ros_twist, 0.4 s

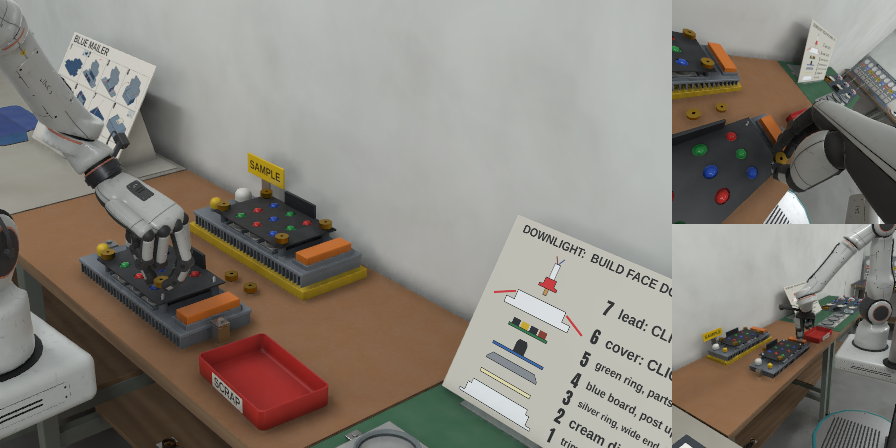R 412 52 101, 2 -1 -100, 40 -92 2, 17, tips 22 45 177, 34 83 178, 9 85 178, -15 61 80, -31 60 72. Base. Camera -459 -1275 909, 64 65 -41, 72 -69 1

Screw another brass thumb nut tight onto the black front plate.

twist: {linear: {x: -0.002, y: 0.003, z: -0.013}, angular: {x: 0.00, y: 0.00, z: 0.00}}
gripper: {position: 0.003}
thumb: {thumb_x: 0.000, thumb_y: -0.007, thumb_z: 0.003}
index: {index_x: 0.000, index_y: 0.004, index_z: 0.002}
middle: {middle_x: -0.001, middle_y: 0.005, middle_z: 0.002}
ring: {ring_x: 0.000, ring_y: 0.000, ring_z: 0.000}
little: {little_x: 0.000, little_y: 0.000, little_z: 0.000}
cmd_vel: {linear: {x: 0.000, y: 0.000}, angular: {z: 0.000}}
